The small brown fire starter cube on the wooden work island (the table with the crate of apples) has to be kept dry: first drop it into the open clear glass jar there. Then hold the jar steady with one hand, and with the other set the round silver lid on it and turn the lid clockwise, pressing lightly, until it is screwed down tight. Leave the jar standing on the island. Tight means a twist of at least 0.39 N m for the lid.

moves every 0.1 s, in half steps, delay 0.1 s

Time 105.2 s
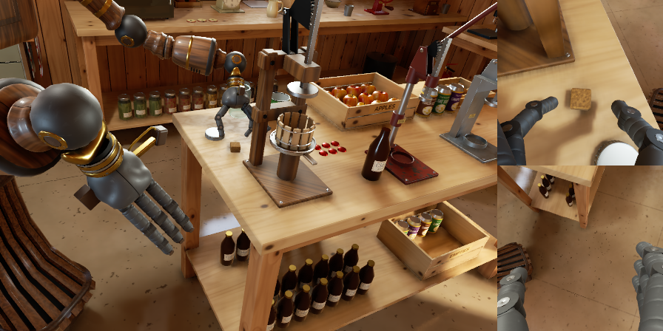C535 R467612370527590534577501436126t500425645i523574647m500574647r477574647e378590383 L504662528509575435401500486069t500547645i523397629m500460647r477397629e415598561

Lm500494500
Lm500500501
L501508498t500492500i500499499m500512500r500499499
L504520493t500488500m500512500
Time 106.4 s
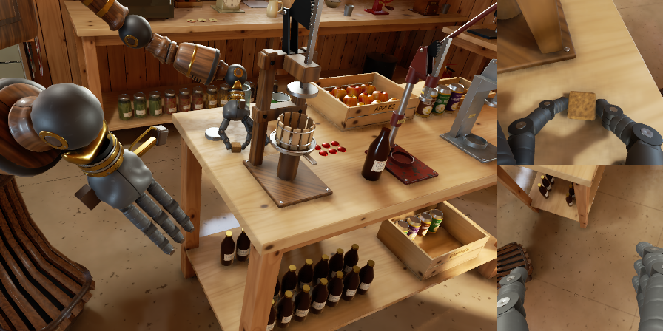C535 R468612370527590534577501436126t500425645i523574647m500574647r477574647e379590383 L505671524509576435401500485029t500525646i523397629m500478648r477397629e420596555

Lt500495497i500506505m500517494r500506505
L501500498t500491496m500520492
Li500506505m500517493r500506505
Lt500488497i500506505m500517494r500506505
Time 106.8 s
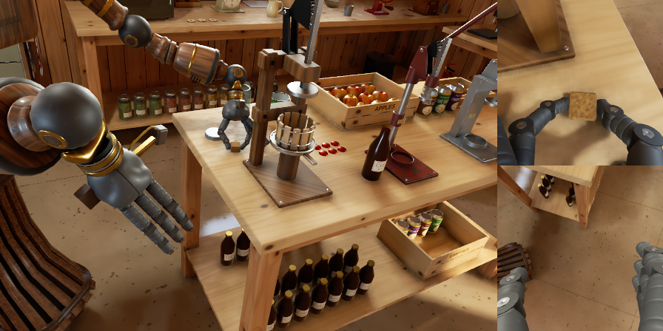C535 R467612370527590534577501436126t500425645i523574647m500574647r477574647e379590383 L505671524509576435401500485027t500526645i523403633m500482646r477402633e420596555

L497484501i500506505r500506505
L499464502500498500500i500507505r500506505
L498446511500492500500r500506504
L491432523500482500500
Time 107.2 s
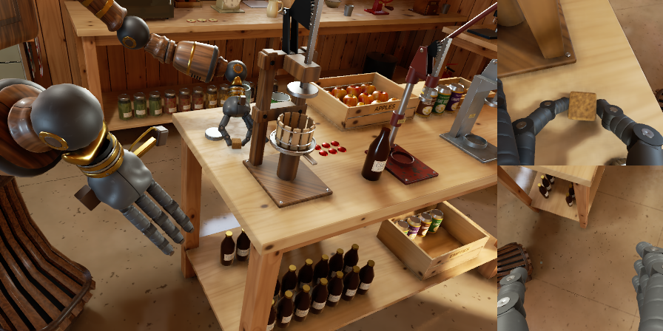C535 R468612370527590534577501436126t500425645i523574647m500574647r477574647e379590382 L505666524510576436401500484027t500526645i523409639m500481646r477408638e418598556

R497496501 L487426530498476499500i500504502
L487428539498466499500i500504503r500504502
R499500497 L488430549498454499500i500505503r500504503
L484432555498448499500
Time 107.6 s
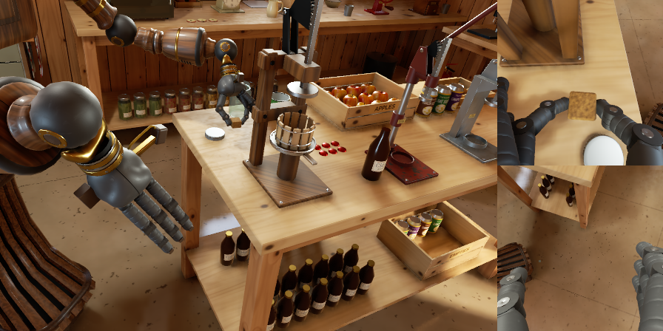C535 R467612370527590534577501436126t500425645i523574647m500574647r477574647e379590383 L503648534529576442410501457027t500525645i523414642m500481647r477413641e401601576

L481434561498446499500i500500499r500504502
L479438564498444499500i500500499r500499499
L480448562498446499500i500502501r500497498
L483460557498448499500i500505503r500500499
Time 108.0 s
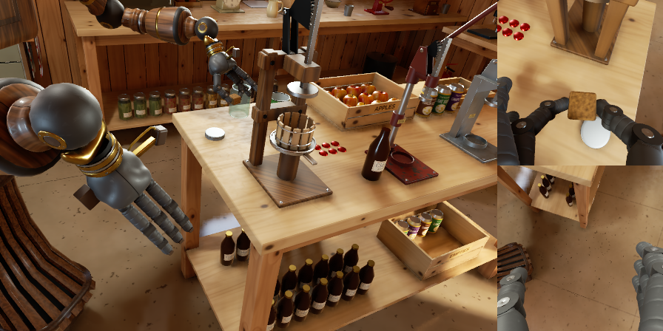C535 R467612370527590534577501436126t500425645i523574647m500574647r477574647e378590382 L499635548551575458435501424027t500525645i523416642m500481647r477414642e388591598

L486468556498448499500
L487474555498450499500
L485480554498450499500i500501500r500505502
R500498500 L484486555498448499500r500506503
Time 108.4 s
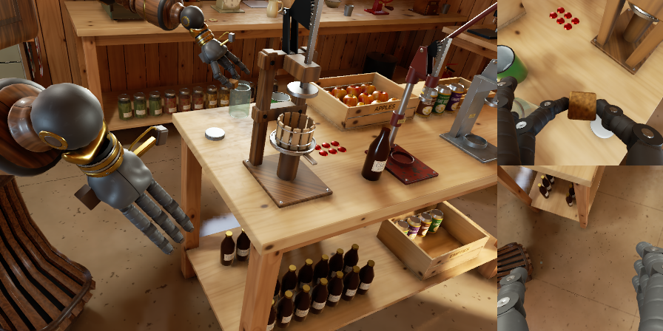C535 R467612370527590534577502436126t500425645i523574647m500574647r477574647e378590382 L496629560563575480468501405027t500525645i523420645m500481647r477417643e383575611

L482492559498446499500
R499498502 L484498560498444499500i500502500
R500500500 L485508561498442499500
L486514559500446500500
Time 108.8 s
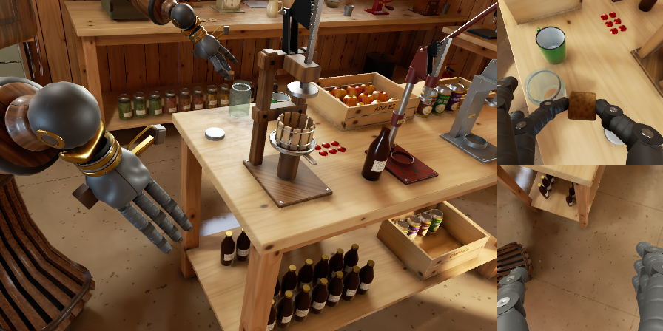C535 R467612370527590534577501436126t500425645i523574647m500574647r477574647e378590383 L493629572567574503504500400027t500525645i523421645m500481647r477422645e382569614

R502500501 L489516547501458498500
L491514532501470498500
L494506515500484500500
hold
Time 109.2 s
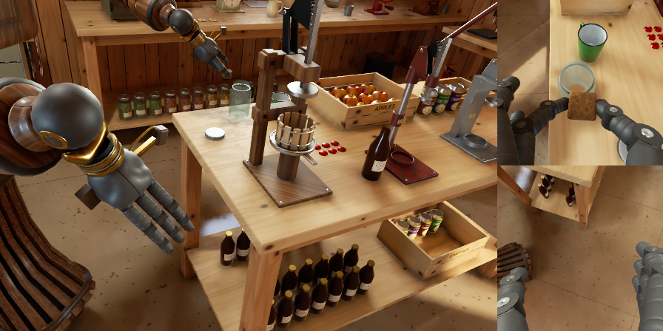C535 R468612370527590534577501436126t500425645i523574647m500574647r477574647e379590383 L491632582564573522533500406027t500525645i523423645m500481647r477422645e380576611

hold
L501500498
hold
hold
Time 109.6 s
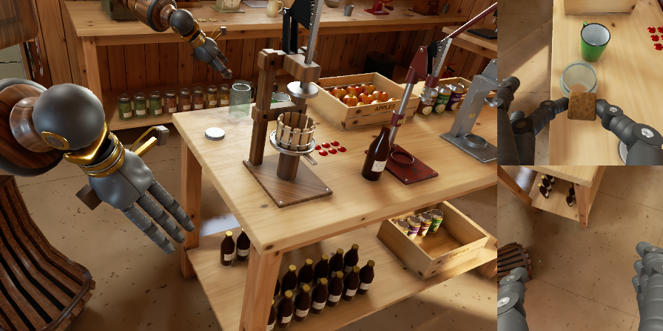C535 R468612370527590534577501436126t500425645i523574647m500574647r477574647e379590383 L491632582564574523534500406027t500525645i523423645m500481647r477422645e380576611

L501498498
hold
L517502503
L531506514
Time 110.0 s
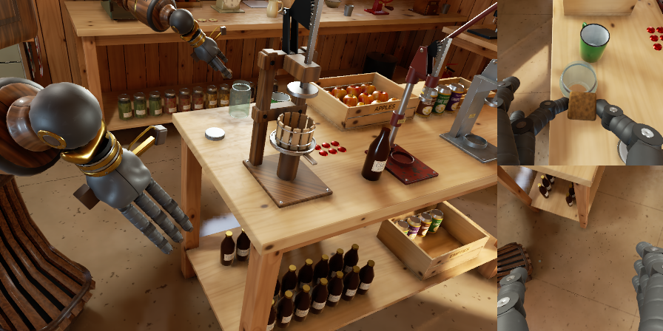C535 R467612370527590534577501436126t500425645i523574647m500574647r477574647e378590382 L492632582564573523533500406027t500525645i523423645m500481647r477422645e380578610

L547510523
L556514528
L544518523
L527524513
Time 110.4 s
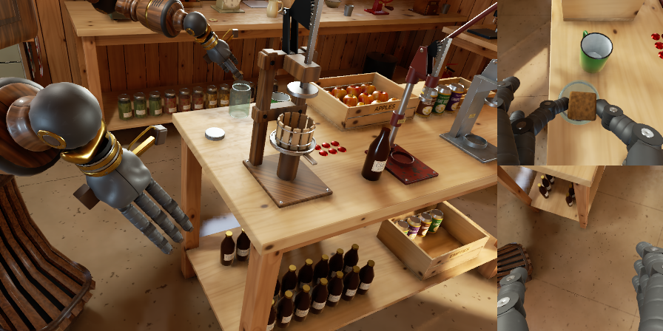C535 R467612370527590534577501436126t500425645i523574647m500574647r477574647e378590382 L503635588564574522533500406027t500525645i523423645m500481647r477422645e385587602

L512518507
hold
hold
hold
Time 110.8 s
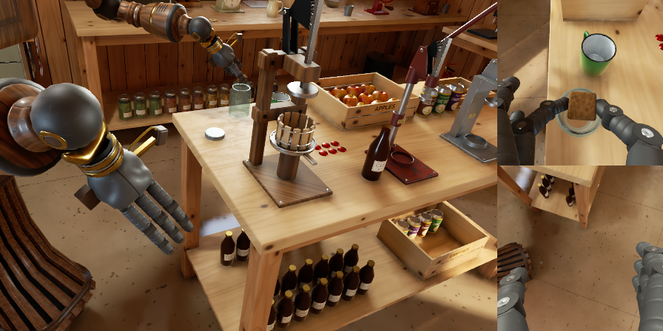C535 R468612370527590534577501436126t500425645i523574647m500574647r477574647e379590382 L505638588564574523533500406027t500525645i523423645m500481647r477422645e386590600

hold
L498498499
L499498502t500490497m500512496
Lt500500501i500501500m500504500r500501500
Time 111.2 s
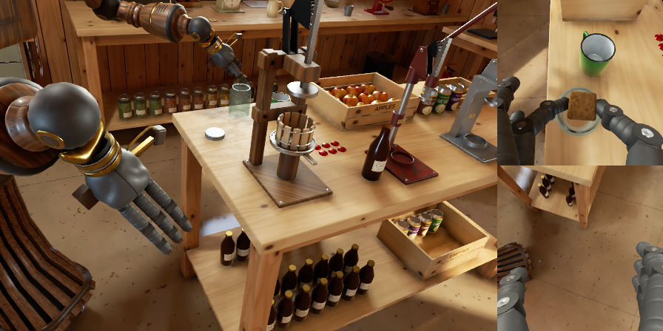C535 R467612370527590534577501436126t500425645i523574647m500574647r477574647e378590383 L505637588564573523533500406027t500525645i523423645m500481647r477422645e386590600

Lt500521505i500502501m500481505r500502500
Lt500541503i500503502m500464505r500503501
Lt500546499m500451500
Lt500536496m500467498
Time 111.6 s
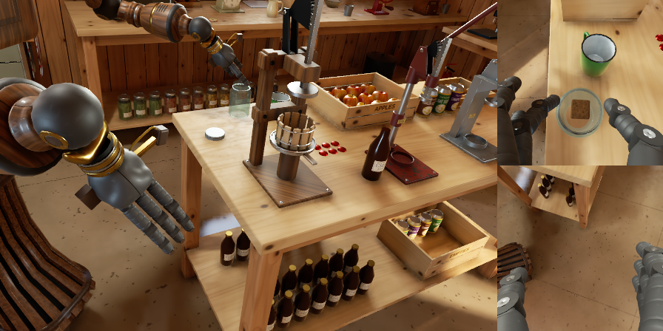C535 R468612370527590534577501436126t500425645i523574647m500574647r477574647e379590383 L505638588564574523533500406087t500555650i523425646m500451652r477425646e386589600

L498500499t500519496m500478495
R497500498 L499500497t500509497m500488496
Lt500506498
L500504500t500497498i500506500m500502498r500507500
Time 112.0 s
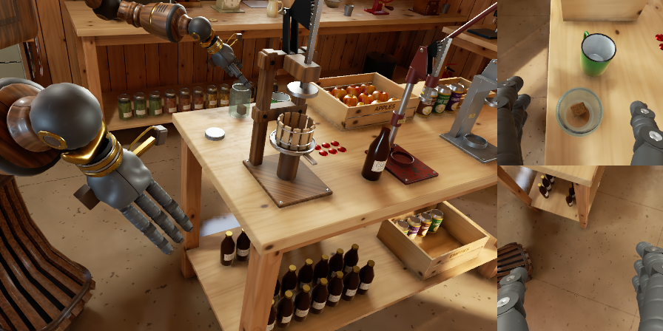C535 R467612370527590534577501436126t500425645i523574647m500574647r477574647e378590382 L505638588564574523533500406126t500574646i523426647m500428647r477426646e386590600

L500520500t500490499i500512500m500510499r500513500
L497534501m500511499r500512500
R499496502 L497540501t500490499i500510499m500511499r500512500
R499498497 L501542498t500492500i500511500m500511500r500512500
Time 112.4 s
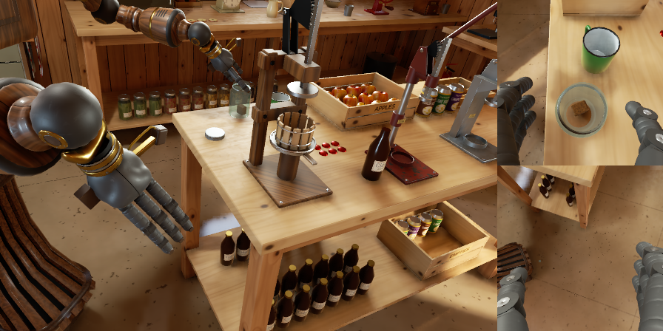C535 R467612370527590534577501436126t500425645i523574647m500574647r477574647e378590383 L504643589564574523533500406109t500565645i523437647m500438647r477438647e385592598

L503544495t500493500i500511500m500512500r500512500
L500544496t500494500i500512500m500513500r500512500
L498540499t500494499i500512500m500512500r500512500
L497532501t500493499i500512500m500512500r500512500
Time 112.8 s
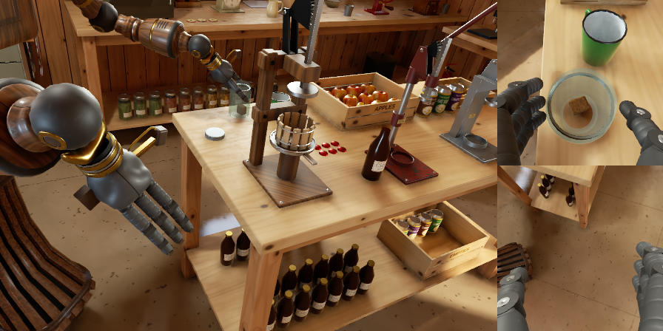C535 R467612369527590534577501436126t500425645i523574647m500574647r477574647e378590382 L505654588564574523533500406086t500557645i523452647m500454646r477453647e384599591

L497518501t500492499i500512500m500502500r500512500
Lt500490500i500512500m500499500r500510500
R502500501 L499500502t500489500i500505500r500501500
Lt500501500i500501500r500498500
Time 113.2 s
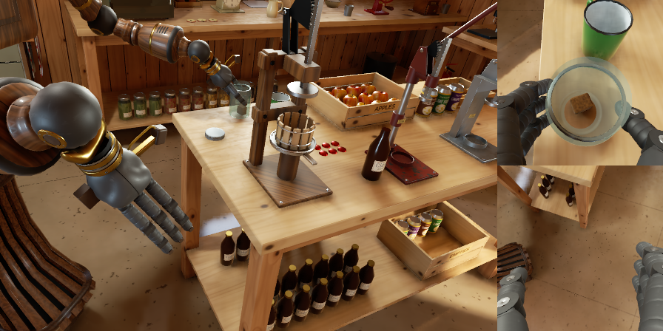C535 R468612370527590534577501436126t500425645i523574647m500574647r477574647e379590383 L505657588564573523533500406078t500551645i523462647m500455646r477462647e384600590

L499498502t500492500i500503499m500506500r500505499
Lt500483499i500511498m500512499r500513498
R499498502 L499498502t500471496i500516497m500517498r500518497
R503500502t500501500i500499500m500499500r500499500 L499498502i500516498m500514499
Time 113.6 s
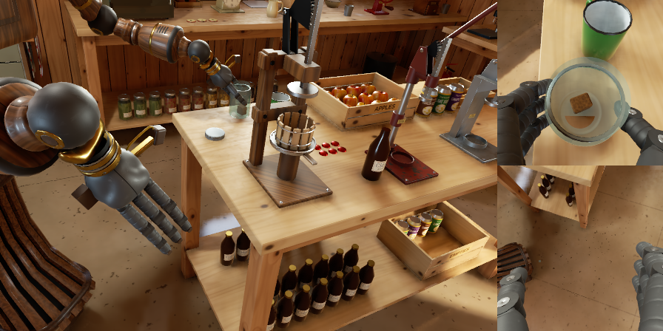C535 R467612370527590534577501436126t500425645i523574647m500574647r477574647e378590382 L504656588564574523533500406074t500550645i523463646m500458646r477462646e384600590

R505506515506500494500 L500484500t500469495i500517497m500515498r500518497
R509514533514502487500 L498466499500502500500
R513522556524502479500 L489452482500506500500t500470496m500516498r500519497
R519530578531502470500 L477446459500512500500
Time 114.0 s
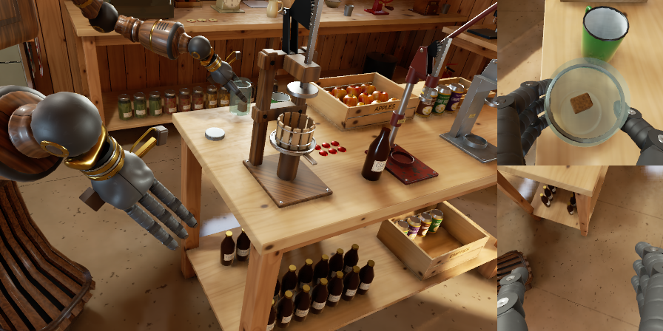C535 R470615377535583543576501435126t500426645i523573647m500573647r477573647e375595384 L504651587564574521531500405072t500548644i523464646m500459646r477462646e383597594

R522538594539504465500 L465456433500520500500
R525542600543504462500 L462472411500526500500
R527546604544504461500 L463482397498530499500
R530546608545504459500 L466484392498530499500
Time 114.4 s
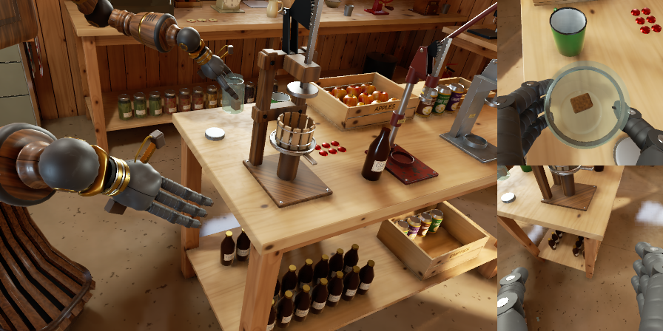C535 R476624400556554563575500434126t500426645i523573647m500573647r477573647e365607394 L496644568567573509513500401072t500548644i523464646m500459646r477462646e378597596

R527544604544504461500 L469486394500530500500
R525542596540504463500 L472486393500530500500
R522534578531504470500 L477484392500532500500
R517526558522502478500 L480484391500532500500
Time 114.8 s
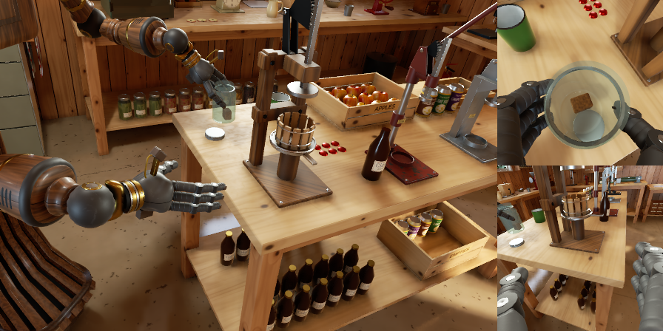C535 R483632421567517572573500432126t500426645i523573647m500573647r477573647e363612407 L490641544568573494490501401072t500548644i523464646m500459646r477462646e375606586

R508514535514502487500 L482486392499530502500
R500502512 L485482390497530501500
L491482388498532499500
L498484388500532500500
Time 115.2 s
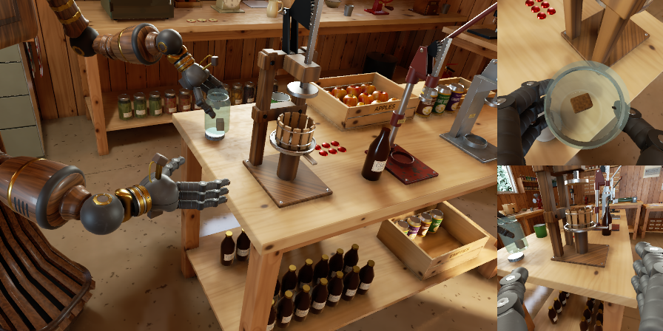C535 R484633426569509572572500431126t500426645i523573647m500573647r477573647e364612409 L487638519564574478467500406072t500548644i523464646m500459646r477462646e374616567

L504486386500532500500
L507484388498530499500
L508484391498530499500
R497498501 L510484392500530500500
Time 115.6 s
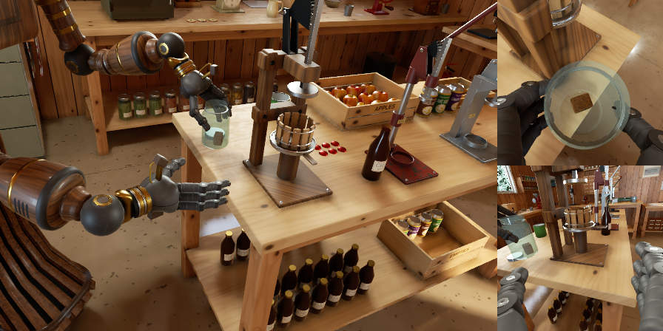C535 R484634425569509572572501431126t500426645i523573647m500573647r477573647e364612409 L488636497558573465448500414072t500548644i523464646m500459646r477462646e378620549

L514484392499530502500
R499500502 L517484394499530502500
L522484395500530500500
L525484394498528499500
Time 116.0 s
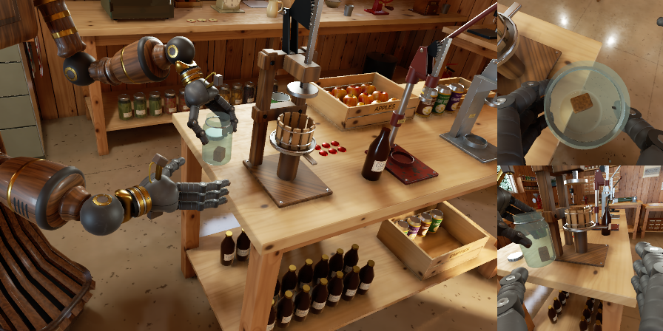C535 R484634425569509572572500431126t500426645i523573647m500573647r477573647e364612409 L492632469547574451428500431072t500548644i523464646m500459646r477462646e388618522

L526486404498526499500
L525488417500522500500
L522488434500518500500
L516490452498512499500
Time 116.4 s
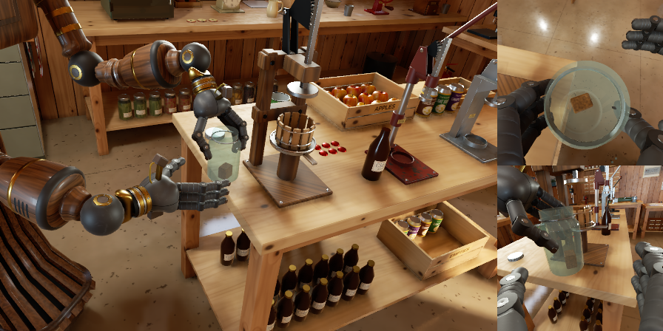C535 R484634425569509572572501431126t500426645i523573647m500573647r477573647e364612409 L498630449537574444417500445072t500548644i523464646m500459646r477462646e398610510

L509494473498506499500
L502496492500502500500
hold
R497496501 L498494503
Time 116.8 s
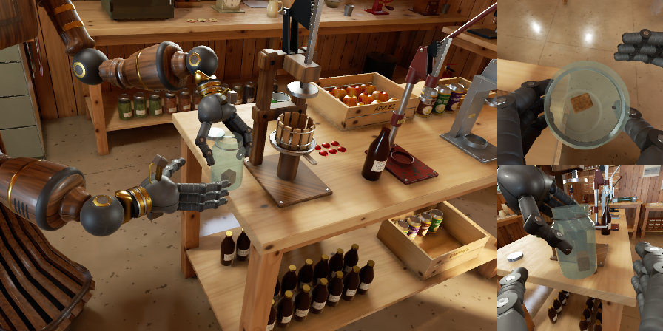C535 R484634425569509572572501431126t500426645i523573647m500573647r477573647e363612409 L499630445535574443415500448072t500548644i523464646m500459646r477462646e400608507

L500496504
R502500501t500501500i500499500m500499500r500499500
R508502514498498499500t500510500i500490500m500490500r500490500
R518502529t500511500i500489500m500489500r500489500
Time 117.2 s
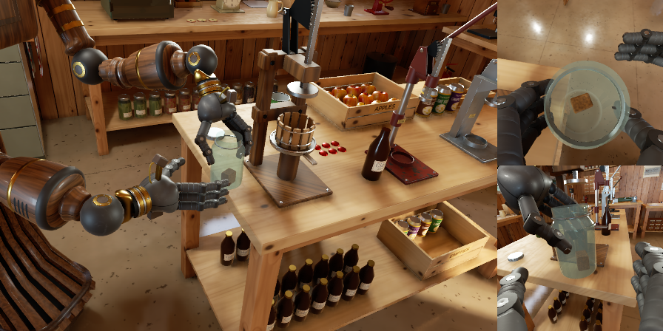C535 R485634426568509572573500431124t500428645i523570647m500570647r477570647e365611410 L499630446536574443415500447072t500548644i523464646m500459646r477462646e400608508

R524504539496500500500t500511499i500489499m500489499r500489499
R526504543493500500500t500508499i500490499m500490499r500490499
R530504540t500507500i500489500m500489500r500489500
R531506539t500506500i500488500m500488500r500488500
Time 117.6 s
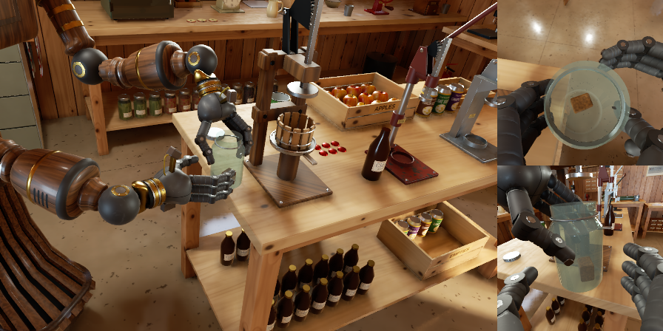C535 R491635435568511572573498432098t500440645i523556646m500556646r477556646e371608414 L499630446536574443415500447072t500548644i523464646m500459646r477462646e400608508

R531504534498502499500t500506500i500488500m500488500r500488500 L500498500
R528504532t500507500i500488500m500488500r500488500
R516502521t500508499i500488500m500488500r500488500
R505498507t500509499i500488500m500488500r500488500
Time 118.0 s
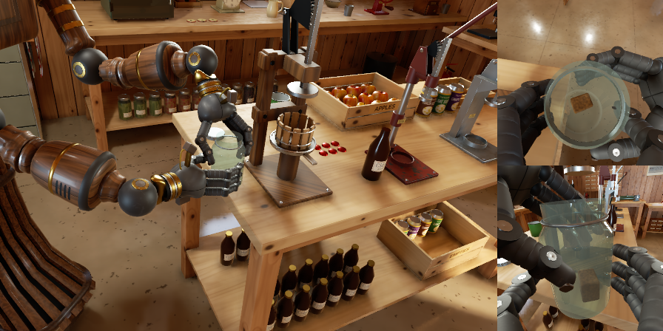C535 R497636442569511572572497431081t500445645i523544647m500544647r477544647e376605417 L499630446536574443415500447072t500548644i523464646m500459646r477462646e400608508

Rt500510500i500501500m500501500r500501500
Rt500500501i500499500m500499500r500499500
Rt500511500i500494499m500494499r500494499
Rt500521498i500485498m500485498r500485498
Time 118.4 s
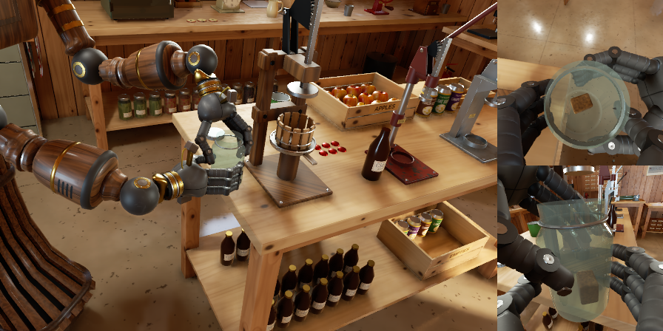C535 R497636442569511572572497431074t500450645i523543647m500542647r477542647e377604417 L499630446536574443415500447072t500548644i523464646m500459646r477462646e400608508

Rt500529496i500482498m500482498r500482498 L499498497t500473497i500514498m500514499r500517498
Rr500483498 Lt500488500i500506500m500506500r500508500
Rt500529495i500480497m500480497r500480497 L498496499498502499500t500501500i500499500m500499500r500499500
R495496504500498500500 Lt500502500i500498500m500498500r500498500
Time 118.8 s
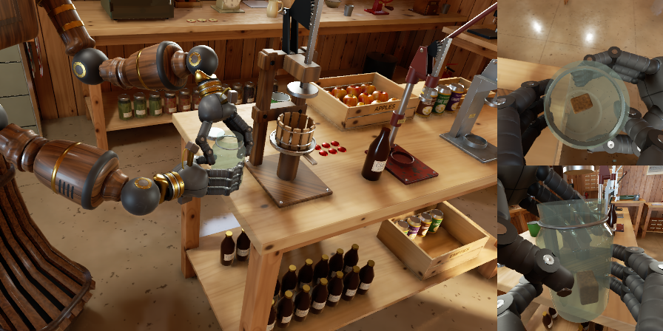C535 R497636442569512572572497431071t500452645i523541646m500541646r477540646e377604417 L499630446536574443415500447074t500549645i523463647m500458646r477461647e400608508

R496498502r500481497 L499498497t500503500i500497500m500497500r500497500
R501498498 L499484497500500500500t500503500i500496500m500497500r500497500
L499464502t500509500i500485500m500490500r500487500
Rt500531496i500483498m500483498 L498438503t500513500i500478500m500483500r500480500
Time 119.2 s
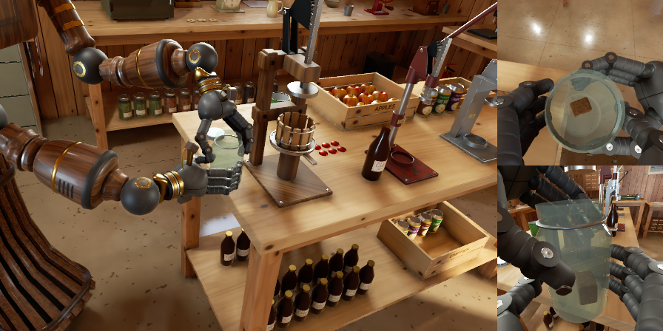C535 R497637442568512572573497432071t500451645i523540646m500539646r477539646e377604417 L499626446536573442415500448082t500553645i523458647m500454646r477456647e401608507

L496418507t500513500i500480500m500484500
L481432528498490511500t500508500
L464468562500476523500
L453506584500468532500t500501500
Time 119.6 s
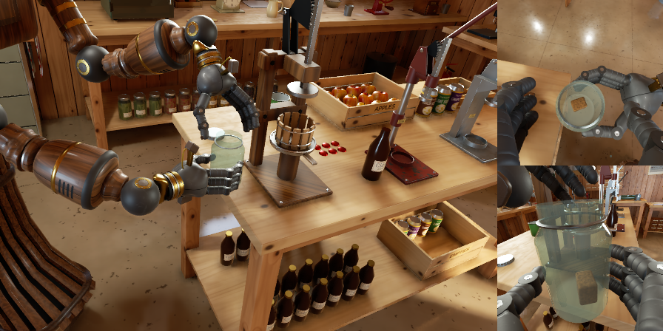C535 R497636442568512572573497432071t500451645i523540646m500540647r477539646e377604417 L495613453535576445420493440108t500564645i523439647m500438647r477439647e403607509

L453530593498462536500t500499500
L454546598499458537500t500500501
L457550598501456538500t500500501
L462550598502452536500t500501500
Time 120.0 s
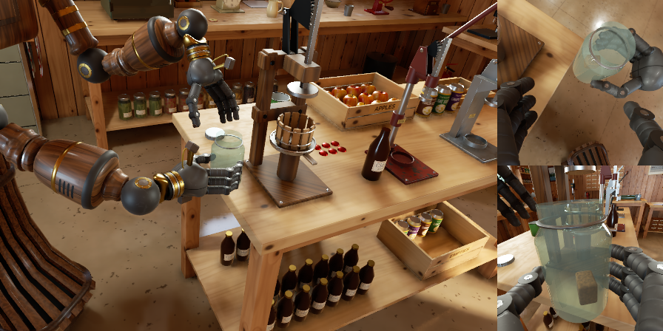C535 R497636442568512572573497432071t500451645i523540646m500540647r477539646e377604417 L487620471529583453443476421108t500564645i523438647m500438646r477438647e399612520

R500498500 L466552598503450534500
R500498500503500499500 L472552600505448535500
R500498500 L477552600506446534500
R500496500 L484552599507444532500
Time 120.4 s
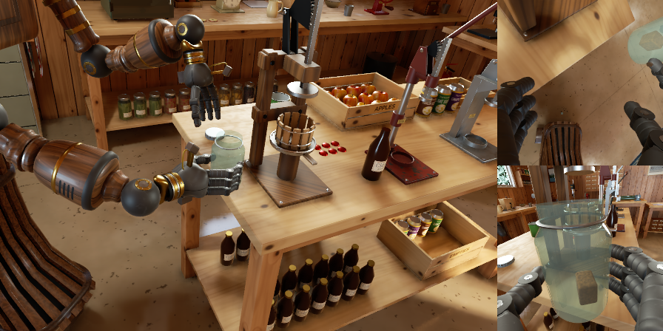C535 R497637442568511572573498432071t500451645i523540646m500540647r477539646e377603417 L480632493521591466486468406109t500564645i523438647m500438646r477438647e395616538

R501498503502500501500 L491556599508442530500t500499500
R503500502 L499556597510442527500
L506556594511440525500
R500498500503500499500 L512554590512440523500
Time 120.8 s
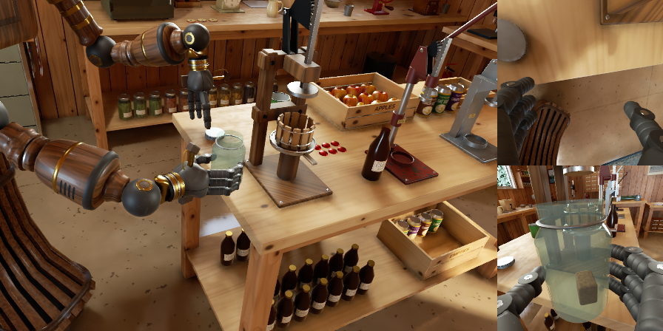C535 R498636442568511572573499432071t500451645i523540646m500540647r477539646e378603416 L478645516513597480534476409108t500564645i523438647m500438646r477438647e393614554

L517554591514440520500
R500498500 L522550582515442518500
L525546572514448515500
R501498498503500499500 L527538557513458510500
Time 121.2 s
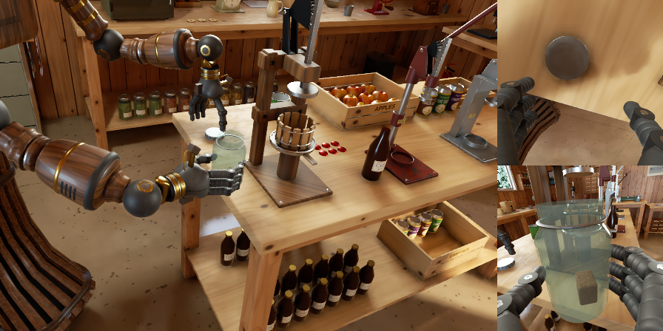C535 R498636442568510573573499432071t500451645i523540646m500540647r477539646e379602416 L482657535503600493574493433108t500563645i523438647m500438646r477438647e397611560

L523526541510468506500
L512514523508482502500
L502504508
L496498502
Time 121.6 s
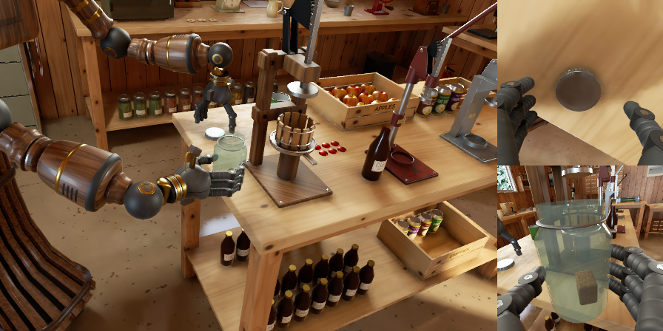C535 R498637442568509573573500432071t500451645i523540646m500540647r477539646e379602416 L486663544500600500586501449108t500563645i523438647m500438646r477438647e402608560

R497496501 L497496501
R501498498 L501498498
R502500497 L503500495
hold
